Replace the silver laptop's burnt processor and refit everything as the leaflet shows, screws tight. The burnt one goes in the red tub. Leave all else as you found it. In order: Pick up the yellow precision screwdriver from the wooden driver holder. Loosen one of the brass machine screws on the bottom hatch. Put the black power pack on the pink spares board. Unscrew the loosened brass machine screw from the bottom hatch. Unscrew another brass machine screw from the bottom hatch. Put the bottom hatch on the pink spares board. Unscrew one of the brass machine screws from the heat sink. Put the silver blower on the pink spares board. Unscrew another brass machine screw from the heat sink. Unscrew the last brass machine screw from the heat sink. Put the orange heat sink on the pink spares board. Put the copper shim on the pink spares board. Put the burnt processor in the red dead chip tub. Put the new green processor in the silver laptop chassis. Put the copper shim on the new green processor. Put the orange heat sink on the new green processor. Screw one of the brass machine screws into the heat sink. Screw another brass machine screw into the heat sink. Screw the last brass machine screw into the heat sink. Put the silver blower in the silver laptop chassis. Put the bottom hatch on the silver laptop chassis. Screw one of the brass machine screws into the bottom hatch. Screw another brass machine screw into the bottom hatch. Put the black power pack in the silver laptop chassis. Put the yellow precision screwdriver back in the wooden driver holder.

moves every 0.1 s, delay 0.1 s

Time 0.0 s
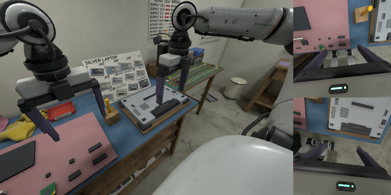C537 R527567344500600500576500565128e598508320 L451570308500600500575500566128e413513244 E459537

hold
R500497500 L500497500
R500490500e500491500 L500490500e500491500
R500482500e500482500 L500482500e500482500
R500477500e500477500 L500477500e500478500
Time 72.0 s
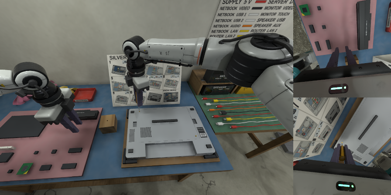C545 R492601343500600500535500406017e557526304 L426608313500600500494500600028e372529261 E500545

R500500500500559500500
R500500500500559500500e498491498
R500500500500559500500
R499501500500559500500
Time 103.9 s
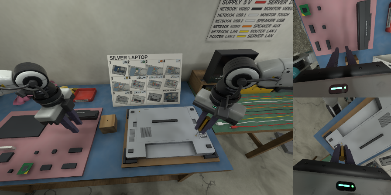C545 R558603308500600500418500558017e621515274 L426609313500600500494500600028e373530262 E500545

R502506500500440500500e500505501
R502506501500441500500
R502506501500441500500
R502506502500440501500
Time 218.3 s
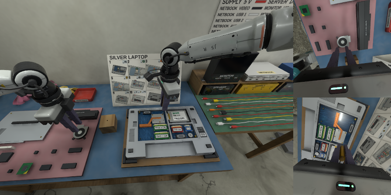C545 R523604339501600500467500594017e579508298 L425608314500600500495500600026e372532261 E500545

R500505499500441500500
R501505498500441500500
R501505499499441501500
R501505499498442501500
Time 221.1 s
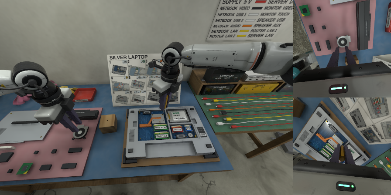C545 R523604339500600500576500565017e587526301 L425608314500600500494500600026e372532261 E500545

R500494500500524500500
R500496500500545500500
R501500500500555500500
R501500500500557500500e498494500
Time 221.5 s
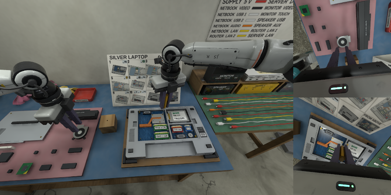C545 R524602339500600500597500524017e587524300 L425608314500600500494500600026e372532261 E500545

R501500500500557500500
R500500500500557500500
R500500500500557500500e498493499
R500500500500557500500
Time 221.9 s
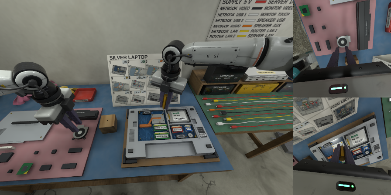C545 R524603339500600500581500442017e587523300 L425608314500600500494500600026e372532261 E500545

R500500499500558500500
R501500499500558501500
R500500499500557501500e499491498
R500500499500557500500
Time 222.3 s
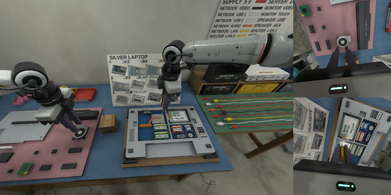C545 R524603339500600500507500400017e586520299 L425608314500600500495500600026e372532261 E500545

R499499500500557499500
R500500500500557500500
R500500500500558500500
R500500499500558500500
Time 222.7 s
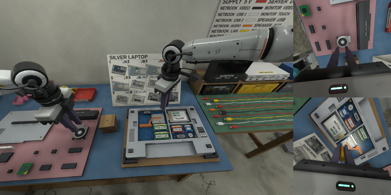C545 R524602338500600500429500430017e585516299 L425608314500600500495500600026e372532261 E500545

R499499499500557500500e494488498
R499500499500557500500
R499500500500557499500
R500500501500557499500
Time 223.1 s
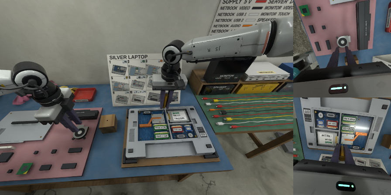C545 R524602338500600500400500509017e583512298 L425608314500600500494500600026e372532261 E500545

R500500501500557500500
R499500500500558500500
R500500500500558500500e491487497
R499499501500557500500
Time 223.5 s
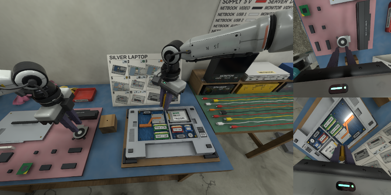C545 R523603338500600500443500582017e580508297 L425608314500600500494500600026e372532261 E500545

R500501500500557500500
R500503500500553499500
R500504500500533500500
R500504500500508500500
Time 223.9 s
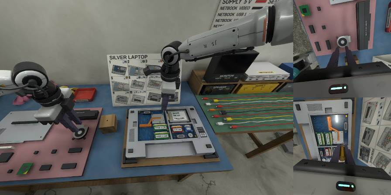C545 R523603339500600500518500598017e576503296 L425608314500600500494500600026e372532261 E500545

R500505500500478500500
R500504500500454500500
R500505499500444500500
R500505499500442501500
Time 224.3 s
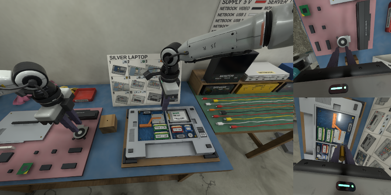C545 R523604339501600500478500597017e577505297 L425608314500600500495500600026e372532261 E500545

R500505499499441501500
R500505499499441501500e508512503
R500505498499442501500
R500505498499442501500
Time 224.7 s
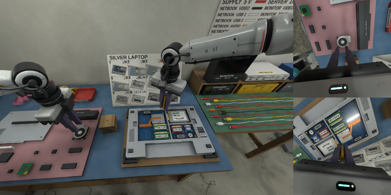C545 R524604339501600501417500555017e581510298 L425608314500600500495500600026e372532261 E500545

R500505498499441500500
R500505498499441500500
R501505498498442500500
R501505498498442500500e504510502
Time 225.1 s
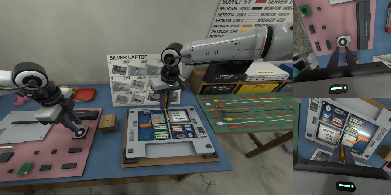C545 R524604339501600502408501462017e583514299 L425608314500600500494500600026e372532261 E500545

R501505499498441500500e504509501
R501505499498441500500e503511502
R501505499498442500500e503511502
R501505499499442500500
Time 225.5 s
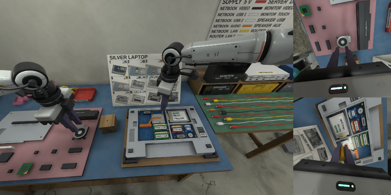C545 R524604339500600501470501405017e585517299 L425608314500600500494500600026e372532261 E500545

R501505499499442500500
R501505499499442499500
R501505499499441499500
R501505499499441499500e501507501
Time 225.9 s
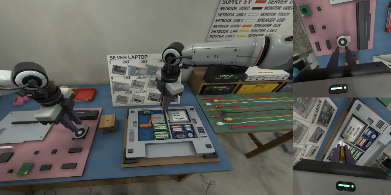C545 R524604339500600501553501415017e586521300 L425608314500600500494500600026e372532261 E500545

R501505499499442499500e500505501
R501505499499442499500e500506501
R501505499499442499500
R501505499499442499500
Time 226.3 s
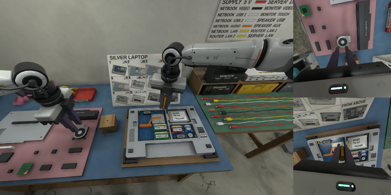C545 R523604339499600501599501485017e587523300 L425608314500600500494500600026e372532261 E500545

R501505499499441499500
R501505499499445499500
R502505499500466499500
R502505499500488500500
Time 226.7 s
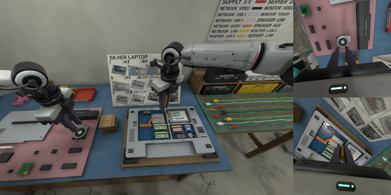C545 R523604339500600500579500561017e587526301 L425608314500600500495500600026e372532261 E500545

R502505500
R502505500499499499500
hold
hold
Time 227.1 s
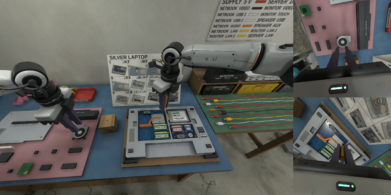C545 R523604339499600500576500565017e587526301 L425608314500600500494500600026e372532261 E500545

R502499500
R502492499500504499500
R502486499500524500500e502487497
R504484499500546500500 L503500500
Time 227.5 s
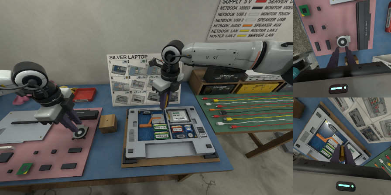C545 R523602339500600500581500559017e587525300 L425608313500600500494500600026e372532261 E500545

R505484498500557500500 L516500502
R507485497500559500500 L533500504
R516491494500559500500e513488492 L548500506
R525497490499559500500e523489487 L558500507
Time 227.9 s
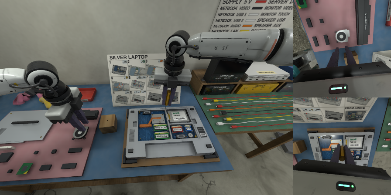C545 R527595338500600500598500479017e589520298 L435608315500600500494500600026e375532267 E500545

R529499488500559501500e526491485 L562499508
R530500488500559500500e526492484 L563499508
R530500487499559500500e525493483 L562500507
R530500488499559500500 L562500508
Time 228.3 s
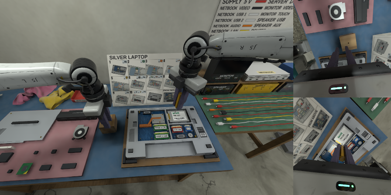C545 R537595333500600500554500416017e600515292 L459608318499600500494500600026e392530286 E500545

R530500488500558500500 L563500508
R530500487500558499500 L562499508500499499500e552498524
R530500487499559499500 L556499507
R530499488499559500500e520495479 L547501506
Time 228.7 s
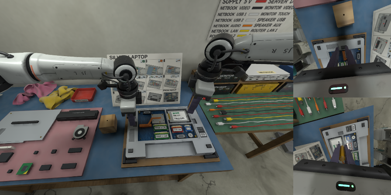C545 R552595327500600500459500409017e610513284 L489608321499600499494501600026e415530300 E500545

R530500488500559500500e520495477 L530508504
R529500488500559499500e520498477 L513513503
R527500488499559499500e517500479 L503510501
R525500489499559499500e516503480 L500504501
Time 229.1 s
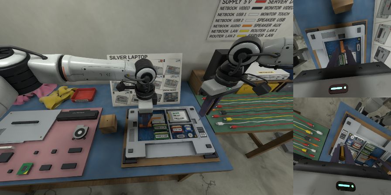C545 R565595322500600500403500475017e620512274 L500611323499600499493501600026e429532304 E500545

R524500490500559499500e517511481
R523500491500558499500e516512482
R519500492499558500500e511507485
R514500494500559500500e509508488 L500500500
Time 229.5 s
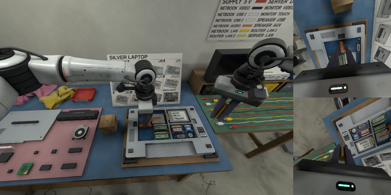C545 R576595317500600500420500560017e627516265 L500612323500600500494500600026e429532304 E500545

R512500495500559499500
R512500496499555499500
R507500497499534500500
R502500499500512500500
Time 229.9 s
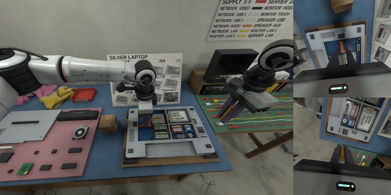C545 R580595316500600500483500599017e630519260 L500612323500600500494500600026e429532304 E500545

hold
hold
hold
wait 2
L500508500
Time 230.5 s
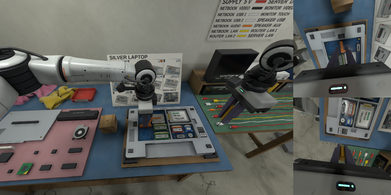C545 R581595315500600500493500600017e631519260 L500612323500600500494500600026e429532304 E500545

L500517499
L500519499
L500515500
L501511500
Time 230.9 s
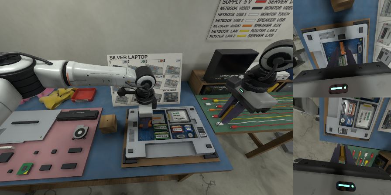C545 R581595315500600500493500600017e631519260 L500617323500600500494500600026e429535304 E500545

L501508500
L500504500
hold
hold
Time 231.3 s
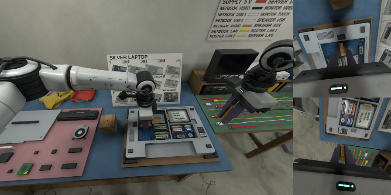C545 R581595315500600500493500600017e631519260 L501621323500600500494500600026e430537304 E500545

L500500500500500500474
hold
hold
hold
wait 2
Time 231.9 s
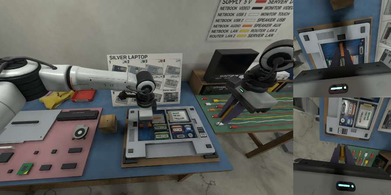C545 R581595315500600500493500600017e631519260 L501621323500600500494500600013e430537304 E500545

hold
L500498500
L500496500
L500494500
L500495500
L500497500
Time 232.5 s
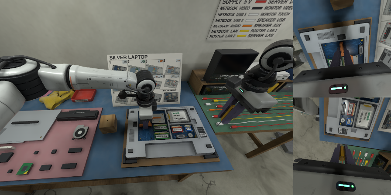C545 R581595315500600500493500600017e631519260 L501620323500600500494500600013e430536304 E500545

L500498500
hold
hold
hold
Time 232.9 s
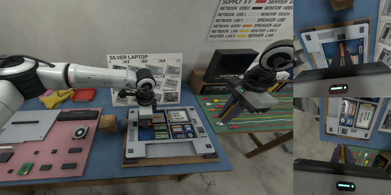C545 R581595315500600500493500600017e631519260 L501619323500600500494500600013e429536304 E500545

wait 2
L500491500
L500481500
L499478500
L496480499
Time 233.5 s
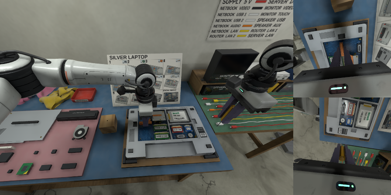C545 R581595315500600500493500600017e631519260 L501614323500600500494500600013e429534304 E500545

L490485497
L480489495
L464494491
L450498486
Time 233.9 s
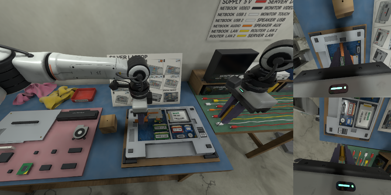C545 R581595315500600500493500600017e631519260 L494608321500600500494500600013e424530303 E500545

L442500484
L440500483e445498471
L440500483e448497466
L440501483e450501461
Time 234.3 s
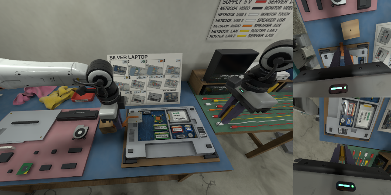C545 R581595315500600500493500600017e631519260 L469607314501600501494499600013e400529293 E500545

L439501483e452503455
L439500483e456504450
L439500483e461506446
L439500484
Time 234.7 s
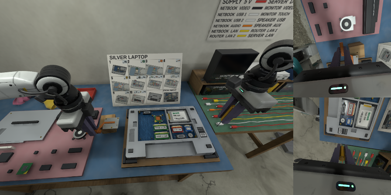C545 R581595315500600500493500600017e631519260 L443607307501600500494500600013e379530273 E500545

L439500484
L439500483
L439500483
L439500484
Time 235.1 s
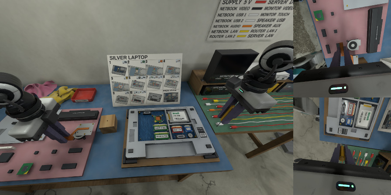C545 R581596315500600500493500600017e631519260 L416608299501600500494500600013e367535246 E500545

L439500484
L440500483e501511454
L439500483e503513460
L439500484
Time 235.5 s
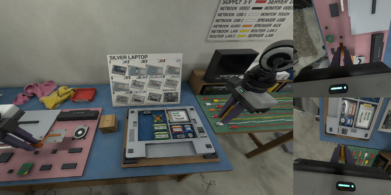C545 R581595315500600500493500600017e631519260 L390607292501600500494500600013e364539223 E500545

L439500484
L439500484
L439500484
L440500484e503504489
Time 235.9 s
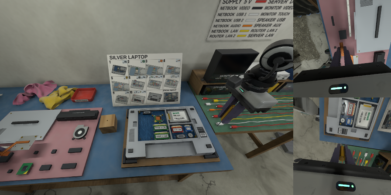C545 R581595315500600500493500600017e631519260 L363608285501600500494500600013e366542210 E500545

L445500485e502504494
L453500488e500500500
L466504492e499498503
L479509496e499499503
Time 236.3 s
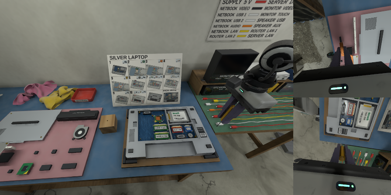C545 R581595315500600500493500600017e631519260 L341608278501600500494500600013e367543208 E500545

L489514499e500501501
L495518500
L498519501
L500518500
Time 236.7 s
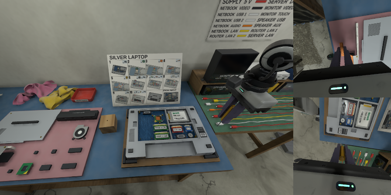C545 R581595315500600500493500600017e631519260 L337615277500600500494500600013e367543209 E500545

L500511500
hold
hold
hold
hold
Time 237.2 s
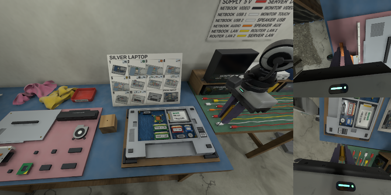C545 R581595315500600500493500600017e631519260 L337619277500600500494500600013e367543209 E500545

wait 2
L501505501
L502509501
L501509500
L501507500
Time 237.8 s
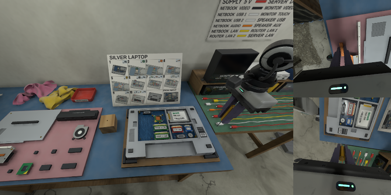C545 R581595315500600500493500600017e631519260 L337621277500600500494500600013e367542209 E500545

L501505500
L500504500
L500504500
L500504500
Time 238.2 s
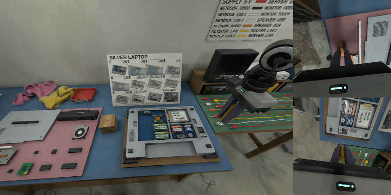C545 R581595315500600500493500600017e631519260 L337624278500600500494500600013e366542210 E500545

hold
L500501500
hold
hold
L500500500
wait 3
L500500500500500500513
hold
hold
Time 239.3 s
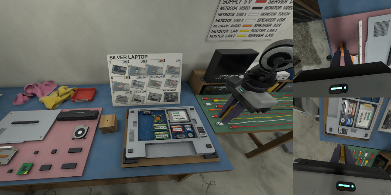C545 R581595315500600500493500600017e631519260 L337624277500600500494500600013e366542210 E500545

hold
hold
hold
L500498500
L500493500
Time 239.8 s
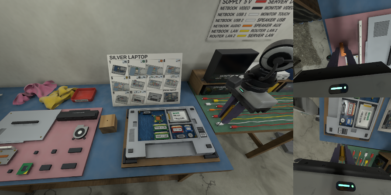C545 R581595315500600500493500600017e631519260 L337624277500600500494500600026e366542210 E500545

L500485500
L500475500
L502470500
L507471502500498500500
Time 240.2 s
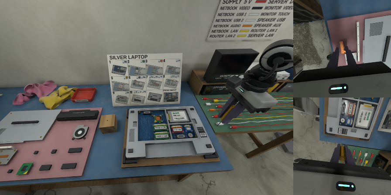C545 R581595315500600500493500600017e631519260 L337616278500600500494500600026e367542209 E500545

L518478506500495500500
L536488511500491500500e500503501
L551496515500488500500e500504501
L557500518500486499500
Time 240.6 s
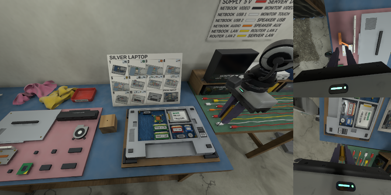C545 R581595315500600500493500600017e631519260 L349608281499600500484500599026e367542208 E500545

L558501518500485499500
L559501518500485499500
L559500518500486499500
L559500518500486499500
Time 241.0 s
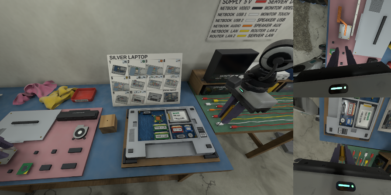C545 R581595315500600500493500600017e631519260 L374608289499600500462500593026e366541213 E500545

L559500519500485499500
L559500519500485499500
L559500519501485499500
L558500518501485499500
